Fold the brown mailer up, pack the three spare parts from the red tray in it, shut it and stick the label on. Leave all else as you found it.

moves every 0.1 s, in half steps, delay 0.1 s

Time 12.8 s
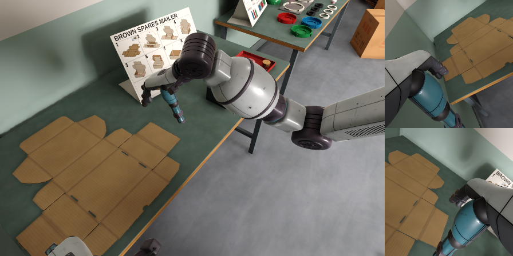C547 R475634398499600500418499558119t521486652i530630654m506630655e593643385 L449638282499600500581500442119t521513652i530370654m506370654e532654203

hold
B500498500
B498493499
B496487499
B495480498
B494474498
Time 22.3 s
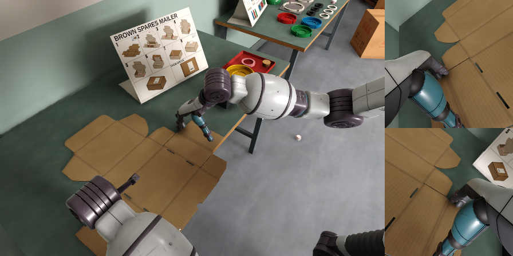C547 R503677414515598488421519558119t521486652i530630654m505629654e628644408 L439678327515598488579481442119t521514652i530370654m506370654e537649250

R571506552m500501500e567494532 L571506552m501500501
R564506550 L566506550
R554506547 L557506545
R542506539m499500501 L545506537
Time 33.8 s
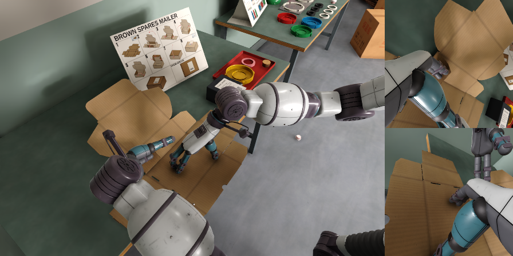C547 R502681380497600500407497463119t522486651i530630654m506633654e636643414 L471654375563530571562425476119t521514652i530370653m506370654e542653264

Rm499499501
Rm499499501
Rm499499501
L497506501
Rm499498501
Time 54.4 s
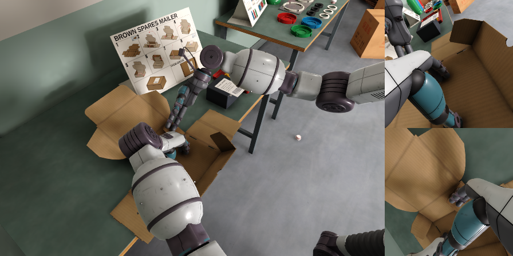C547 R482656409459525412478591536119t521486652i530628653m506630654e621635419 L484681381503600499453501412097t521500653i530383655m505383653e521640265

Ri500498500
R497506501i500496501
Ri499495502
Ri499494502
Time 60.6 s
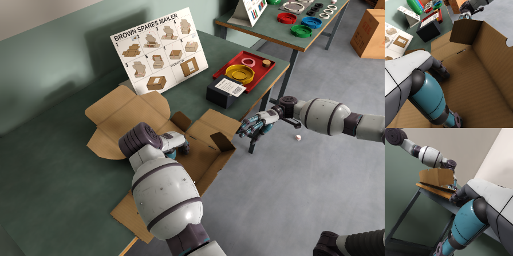C547 R559706431432562460447421468119t521486652i530630654m506630654e677655390 L484681381503600499453501412098t521501653i530383655m506383653e521640265

R494438506
R486434504501500498500m500501501
R478432497e520490511
R475432492501500496500
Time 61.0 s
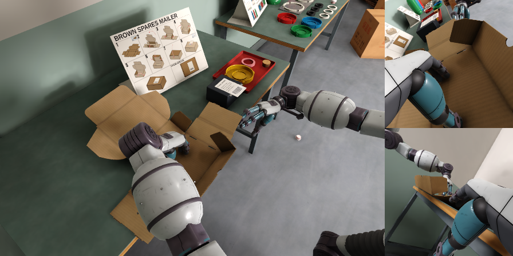C547 R557693432433563461446422467119t521486652i530630654m506630655e682654391 L484681381503600499453501412098t521501653i530383655m506383653e521640265

R473432491501500496500
R466436489501500496500
R457440482502500494500m500501499
R452442480504500495500
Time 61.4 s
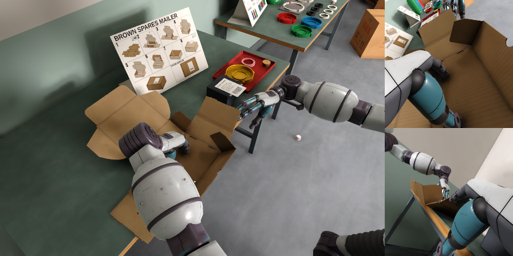C547 R552679429435566461444424467119t521486652i530630654m506630655e685652393 L484681381503600499453501412098t521501653i530383655m505383653e521640265

R450444478504500495500
R451456476504500495500
R452468472502500494500i500502499
R453476470502500494500m500499500
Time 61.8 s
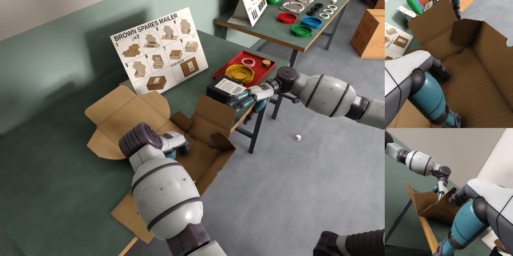C547 R543669424438570463440428464119t521486652i530629654m506631654e683651397 L484681381503600499453501412098t521501653i530383655m506383653e521640265

R450478465504500493500
R440480458505500491500i500505498
R433484447506500489500
R435492446508500488500i500507497
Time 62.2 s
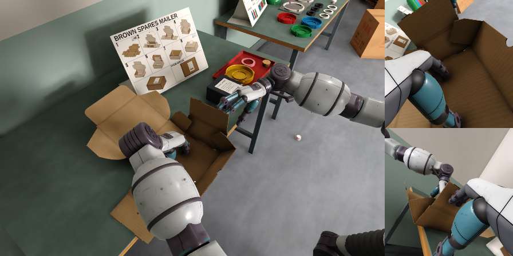C547 R532665416442574465437432462119t521486652i530626655m506630654e678651399 L484681381503600499453501412098t521501653i530383655m505383653e521640265

R444498451508502488500i500507497
R457502457508502488500i500508497
R465504464508500488500i500508497
R472506470506500489500
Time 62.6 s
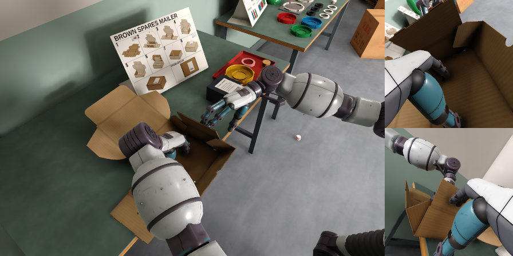C547 R523664407449580470431440459119t521486652i529628654m506630654e672651401 L484681381503600499453501412098t521501653i530383655m505383653e521640265

R476506478i501506497
R486508485501500496500
R493504496
hold
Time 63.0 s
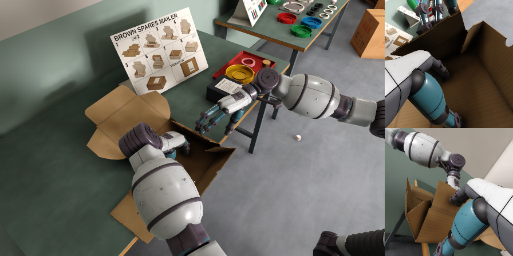C547 R519665403452583471429444458119t521486652i529630653m506630654e668651402 L484681381503600499453501412098t521501653i530383655m506382653e521640265

hold
R524500524499500502500t500503501i501496501m500496500
R550496547t500507501i501491501m500493500
R567494566499500502500t500510501i500489501m500490500
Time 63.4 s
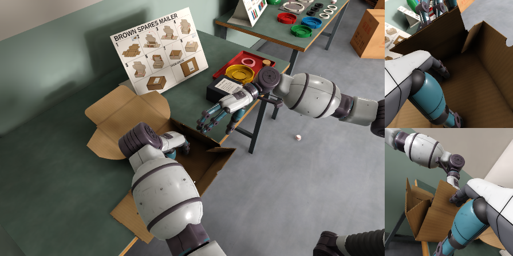C547 R522665405451583471429444458119t521487652i530626655m506628654e669651402 L484681381503600499453501412098t521500653i530383655m506382653e521640265

R565494565499500504500t500511500i500492499m500489500
R565494565t500510500i500493499m500489500
R564494562498500499500t500510500i500492500m500489500
R564480569504502487500t500511500i500490500m500489500
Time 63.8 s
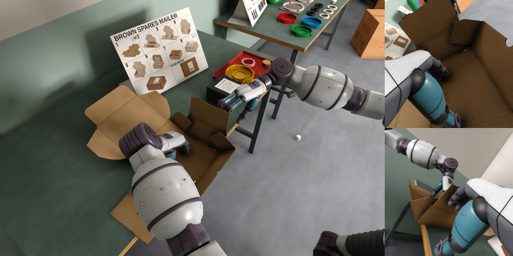C547 R536663418450581471430442458093t522501653i530614654m506615654e680647405 L484681381503600499453501412098t521501653i530383655m505382653e521640265

R562470570510506474500t500512500i500489500m500489500
R551454558515514467500t500512500i500489500m500489500
R539450536513520466500t500511500i500489500m500489500
R523448507512524470500t500511500i500489500m500489500
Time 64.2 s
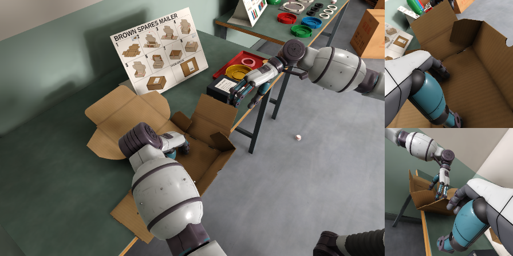C547 R548656431462590480419457460066t522515653i530601655m506601654e690638416 L484681381503600499453501412098t521501653i530383655m506383653e521640265

R511450487509528473500t500509500i500489500m500489500
R497458463505532477500t500509500i500494500m500490500
R487464450505536478500t500508500i500495500m500495500e482510496 L500516494
R477474434505538483500t500500499m500499500e465534478 L501482484492492491500t500504501i500497500m500496502
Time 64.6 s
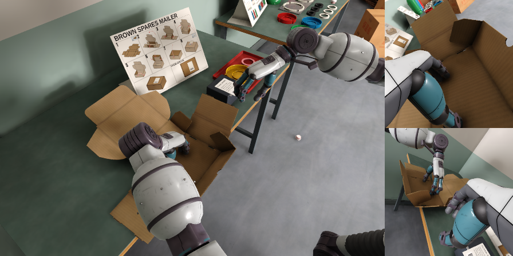C547 R551647427477597491406475476042t521526653i530589655m506587654e694630423 L484681381503600499453501412098t521501653i530383655m505383653e521640265

R469480425504538489500t501509498i500491498m500497499e450550461 L500444475493486483500t500509500i500492500m500491502
R465490413502540492500t500500501i500498500m500499500e438562444 L493424475495478475500t501511499i500490499m500489500
R463496406504540495500t500501500i500499500e427568426 L485428481496474472500t501508498i500493498
R461512399504540495500t500510498i500493499m500496499e422574408 L485456481498472468500i500496499
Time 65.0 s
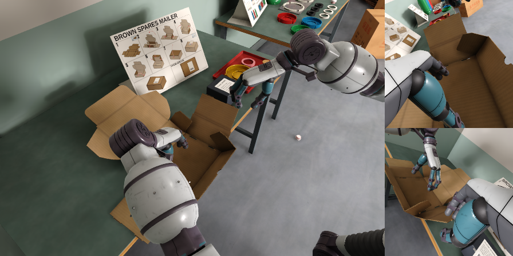C547 R545643412483599499401483503034t522531653i530584654m506585654e685639417 L484670377515599498463504407118t521511653i530373654m505372655e520639262

R455520397503540497500t499500500i500501500m500501500 L482464484500472468500
R452532394504540501500t500499501m500501501 L480472485500472468500
R453542392505538504500m500502501 L480476485500472468500
R456550396506536508500 L480478485500472468500
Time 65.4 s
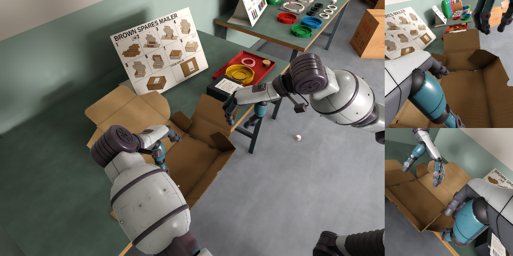C547 R537647393484599505406483530033t521532653i530585654m506586654e670653396 L481663374536593503483510402119t522513652i530372654m505370654e520639261

R456558400507534511500t500499500 L481482488500472468500
R460572409512530516500e505524392 L480484489502472469500
R460578420515526524500e524510430 L480488489502472469500
R469580446518518529500e545502451 L480490489499472470500
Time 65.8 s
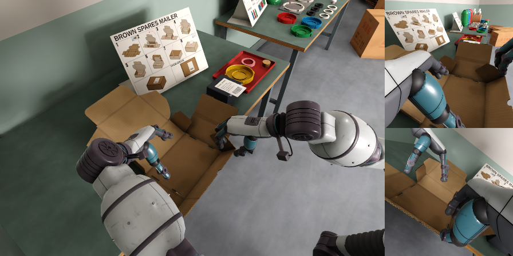C547 R528658375477596515418473550035t522530653i530586654m506586655e665662370 L477658371554583513505512401119t522513652i530372654m505370654e522640260

R477574465521510532500e555498453 L482492492499472470500
R486566485523504533500e560496465 L480492491501472471500
R489556494523500533500 L480494489502472469500
R494538498516498522500 L480496491502470469500
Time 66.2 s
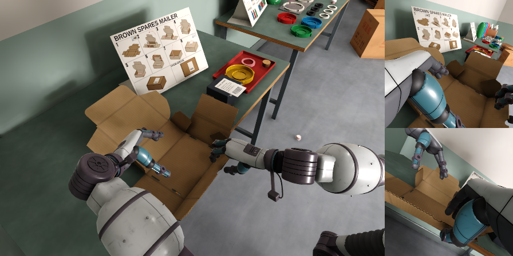C547 R522669370458586530431449550035t521530653i530586654m506586655e674662361 L474655370566570525527509404119t522513652i530372654m505370654e525642259

L479496493500470468500
R500510500 L479500493499472470500
L479502493501472471500
L481502494501472471500
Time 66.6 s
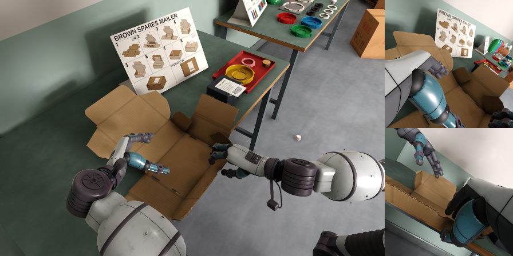C547 R521672370452581534434441547035t521530653i530586654m506586655e678661359 L470653369574555539547501411119t522513652i530372654m505370654e529645258

L480502496502472469500
L478502495502472469500
L480506498502472469500
L479508500501472471500
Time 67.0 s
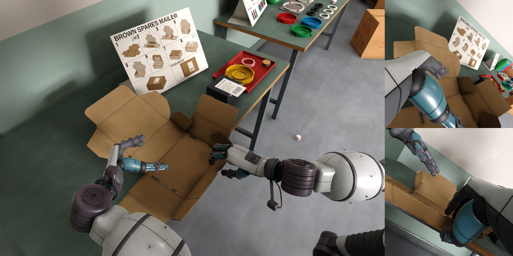C547 R522673370452581534434442547035t521530653i530586654m506586655e679661359 L466653369574538555562491422119t522513652i530372654m505370654e534648257

L478512503499472470500
L475512507499472470500e531516514
L475520511501472471500e532516519
L471534526501472471500
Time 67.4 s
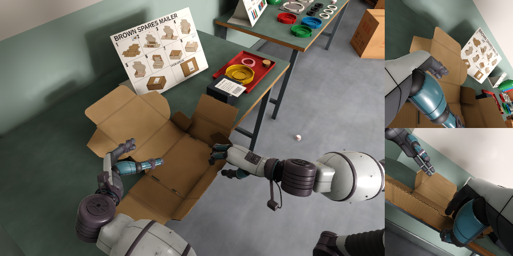C547 R522673370452581534434442547035t521530653i530586654m506586655e679661359 L460654370569523569573476435119t522513652i530372654m505370654e539651258

L466542535500476475500
L476532530500484485500
hold
L499502502500498500500
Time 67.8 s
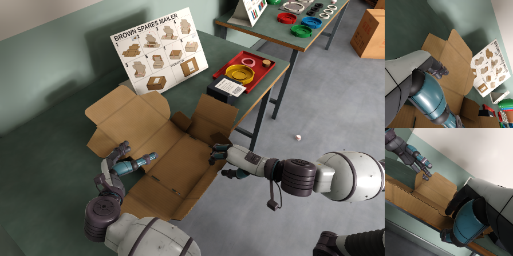C547 R521673370453581534434442547035t521530653i530586654m506586655e679661359 L455660376561513578577466445119t522513652i530372654m505370654e542652264

L503500499
hold
hold
R500500500 L500500500
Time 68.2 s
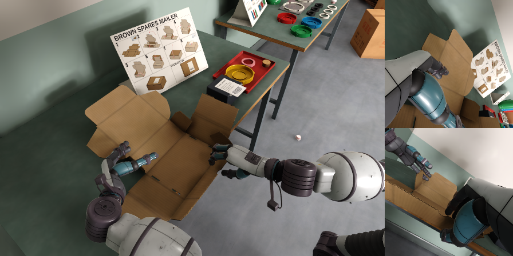C547 R522673370452581534434442547035t521530653i530586654m506586655e679661359 L455660376561513578577466446119t522513652i530372654m505370654e542653264

L501498498
hold
hold
hold
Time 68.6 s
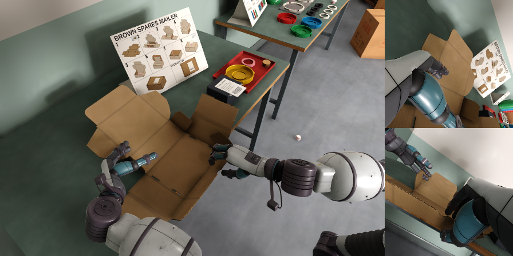C547 R522673370452581534434442547035t521530653i530586654m506586655e679661359 L455660375561513578577466446119t522513652i530372654m505370654e543653264

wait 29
Rt500503500i500498500m500496500
Rt500505500i500497500m500495500
Ri500496500m500495500
Rt500504500i500497500m500495500
Rt500504500i500496500m500495500
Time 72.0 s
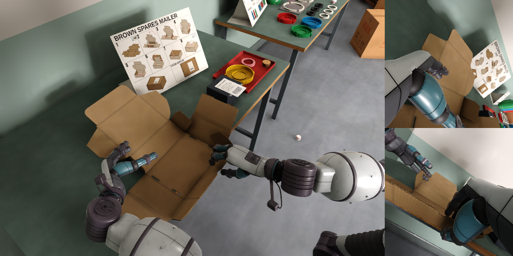C547 R522673370452581534434442547027t522534653i530583654m506581655e679661359 L455660376561513578577466446119t522513652i530372654m505370654e543653264

Rm500495500
Rt500504500i500496500m500495500
Rt500504500i500496500m500495500
Rt500504500m500495500
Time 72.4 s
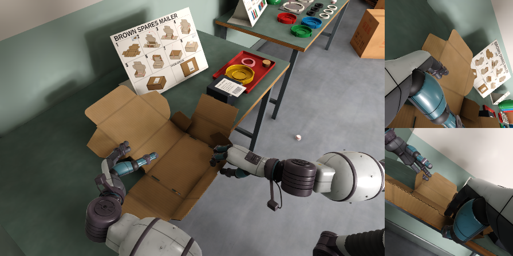C547 R522673370452581534434442547018t522538653i530579654m506575655e679661359 L455660376561513578577466446119t522513652i530372654m505370654e543653264

Rt499504500i500496500m500495500
Rt499504500i500496500m500495500
Rt500504500i500496500m500495500
Rt500504500i500496500m500495500
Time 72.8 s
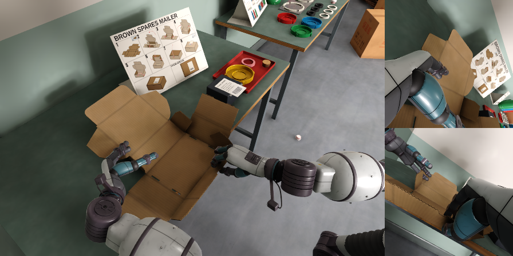C547 R522673370452581534434442547008t521543653i529574654m506569655e679661359 L455660376561513578577466446119t522513652i530372654m505370654e543653264

Rt500504500i500496500m500500499
Rt500499500i500496500
Rt500499500i500496500
Ri500496500
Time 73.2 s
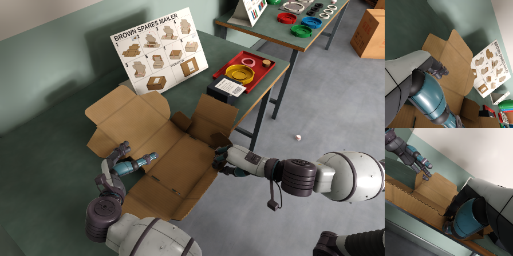C547 R522673370452581534434442547002t521546653i529569654m506568655e679661359 L455660376561513578577466446119t522513652i530372654m505370654e543653264

Rt500505499i500498500m500499500
Rt501514496i500494497m500496498
Rt502522492i500489494m500494497
Rt503522491i500486493m500493496
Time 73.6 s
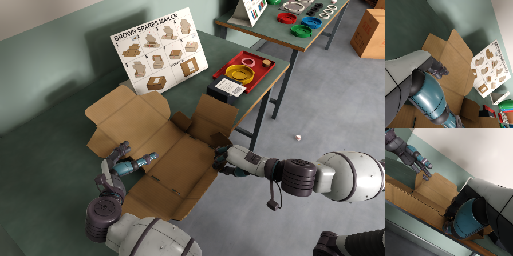C547 R522673370452581534434442547000t521547653i530567655m506568654e679661359 L455660376561513578577466446119t522513652i530372654m505370654e543653264

hold
R497496501496500494500t502520492m501493497 L505502497
R492492506490500486500 L511508493501500503500
R486488510484500478500 L516512488503500503500
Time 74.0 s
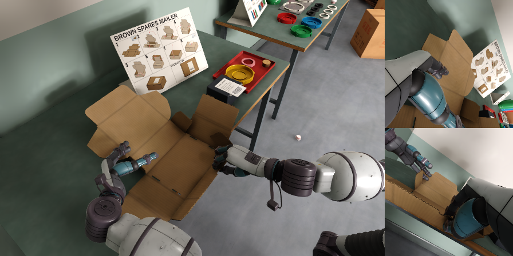C547 R522673370453582533433443548000t522549652i531567654m506567653e678661359 L455660375561513578577466446119t522513652i530372654m505370654e543653264

R484486512481500475500e440504535 L519514487503500505500
R484486512481500475500e435500559 L521510486503500505500
R486490512483500476500e437498560 L524502485506500508500
R486492510483500476500e438498537 L528492484508500509500
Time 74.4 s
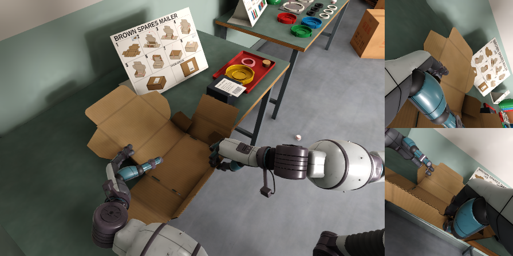C547 R519671372467591523426459553000t522549652i531567654m506567654e668662366 L459662373561514578578469445119t522513652i530372654m505370654e547655262

R484492510484500478500e440496531 L531488481508500509500
R484492510484500478500e437492547 L531490481508500509500
R484494512484500478500e438490549 L531496481508500509500
R483494513484500478500e437488545 L531500483508500509500
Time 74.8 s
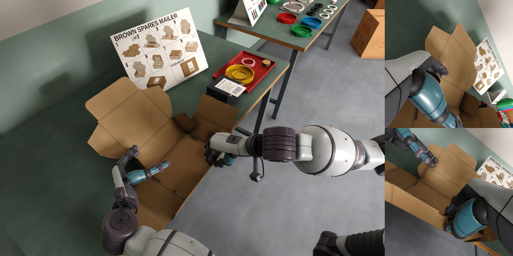C547 R517670373482597513421477556000t522549652i531567654m506567654e656661374 L465660369559514579580478444119t522513652i530372654m506369654e554657258

R482494511484500478500e438482549 L533500483508502509500m499502501e532508479
R484496510485500481500e444482545 L531502483508502509500e520504462
R486496510487500483500e454488527 L531506481506500506500e518502456
R489498507488500486500e464492516 L531510481505500504500m498504501
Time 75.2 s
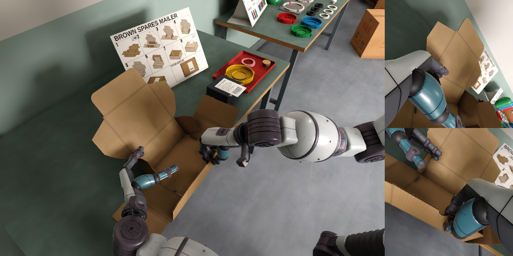C547 R515669375496600503418495557000t522549652i531566654m506567654e644658384 L471659366558515580581487443119t522513652i530372654m507368654e560659254

R489496507491500489500e464488520 L533512481505500504500
R489498507493500489500e471486526 L533514483505502504500m496505501
R491500508494502492500e478486529 L531518483503502503500m495505501
R492500506496502494500e484490522 L528520484502502501500
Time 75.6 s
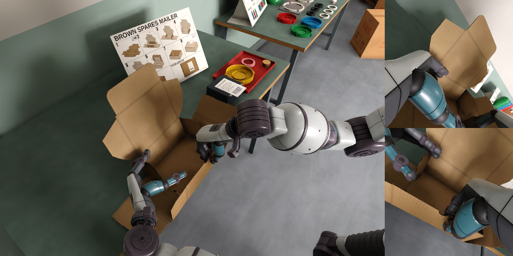C547 R514669376505600497418506557000t522549652i531566654m506567654e637656387 L477660362557515581582495443119t522513652i530372654m510368654e567660249

R492502504497500497500e489494513 L528520484503500499500m494504501
R493500502497500497500 L528522484504500501500e527504481
L526524483506502506500e519498468
L521526486510502509500m493502500e512498475
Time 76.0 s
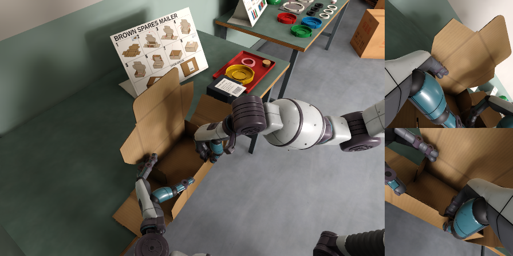C547 R513669376509599494419510557000t521549652i531566653m506567654e634654391 L483662359556515582582502443119t522513652i530372654m510371655e573661247

L514528490513502512500m492503500e510500488
R496500501 L505530497514500515500m491503500e501500498
Rt503521492i498488495m500492496 L497530501513500517500m491505501e494500506
L495530503510500514500t496500500e496502513
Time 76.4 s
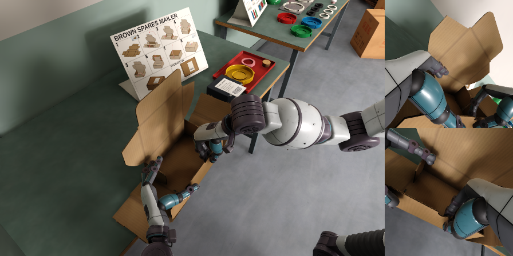C547 R513669376509599494419511557000t521549652i531566653m506567654e634654391 L486665357555514582580518443119t525514652i530372654m507368654e575661245

Lt492500500
Lt490499500
Lt489498500
Lt488497500m496503500
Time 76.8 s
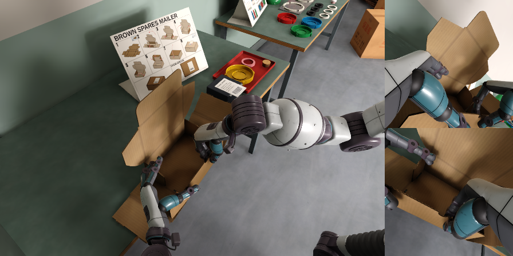C547 R513669376509599494419510557000t521549652i529566653m506567653e634654390 L485666357553518583579526444119t531516651i530372654m504370655e574660243

Lt486498500
Lt485499499m497503500
Lt485499499
R492502506 Lt485498499m497503501
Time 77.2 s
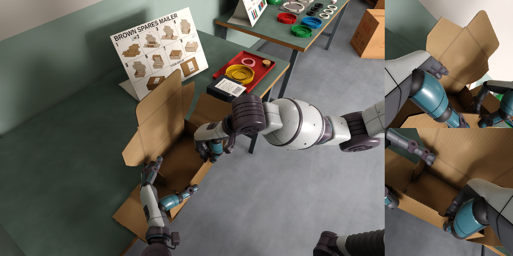C547 R513669376509599494419511557000t521549652i529566653m506567653e634654390 L485666357553518583579525444119t530515652i530372654m504370654e574660243

Lt486498499
R492500504 Lt485498498m497503501
Lt491497499
Lt497497500
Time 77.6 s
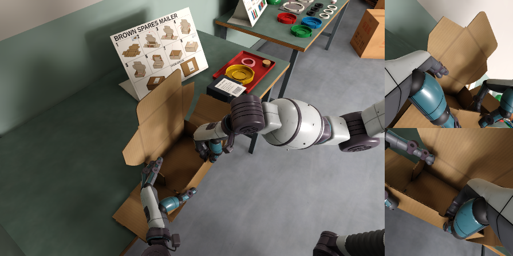C547 R513669377509599494419511557000t521548652i529566653m506567653e634655391 L485668357553516583578528444119t514513651i530372654m508368654e574661245

Lt501495501m493505501
Lt503495502
Lt503495502
L499512504498500493500t505496502m493506501
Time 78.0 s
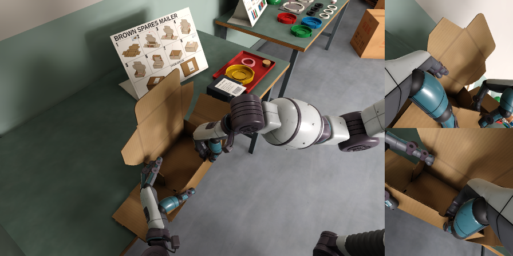C547 R513669377509599494419511557000t521549652i529566653m506567653e633654391 L485667357553515583578529445119t512511650i530372654m507368654e575661246

Lt506496501
Lt507497501
Lt507498501m493507501
Lt501498501
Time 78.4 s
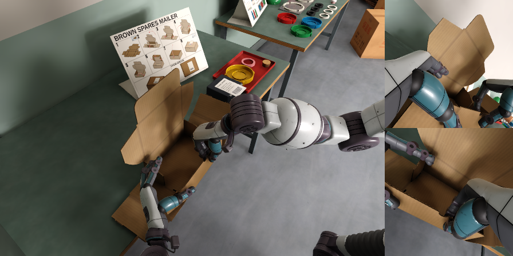C547 R512669377509599494419511557000t521549652i529566653m506567653e633654391 L485667357554514583578530445119t518510651i530372654m506368654e574661247

hold
Lt499498501m494507501
Lt504498501
Lt499497500
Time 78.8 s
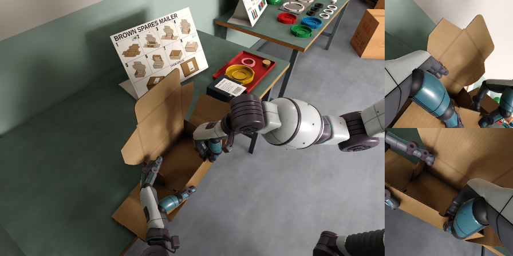C547 R512669377509599494419511557000t521549652i529566653m506567653e633654391 L485667357553514583578530445119t520511651i530372654m506369654e575661247

Lt499497500m494507501
Lt502498500
Lt499498500m494507501
Lt500498501
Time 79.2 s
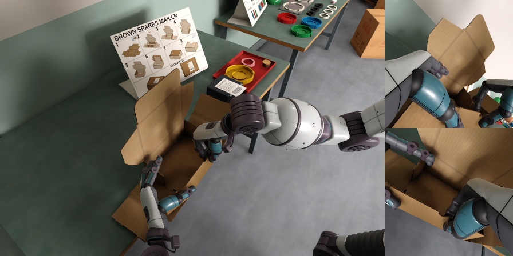C547 R512669377509599494419511557000t521549652i529566653m506567653e633654391 L485667357553514584578530445119t520510651i530372654m506369654e575661247

hold
Lt498497501
hold
Lt499497500
